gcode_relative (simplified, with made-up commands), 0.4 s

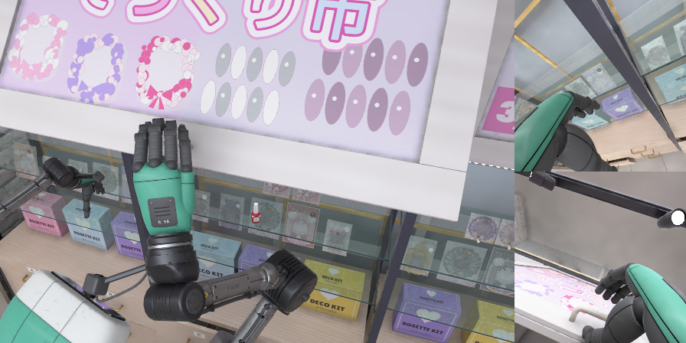R 110 -175 643, 98 17 14, -15 4 99, 49, tips 16 12 124, 21 77 125, 4 76 125, -13 76 122, -27 79 109. L 578 222 114, 0 0 -100, -100 0 0, 96, tips 15 12 123, 21 -106 124, 4 -106 125, -13 -107 122, -28 -104 102. Camera -388 -349 965, 81 4 -59, 6 -100 1

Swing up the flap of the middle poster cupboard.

T1 G91 G1 X-7.1 Y-36.5 Z-72.2 A0.0 B0.0 C0.0 S46.8
T1 M100 (thumb) 0.0 12.5 1.5
T2 G91 G1 X-0.3 Y-0.1 Z0.0
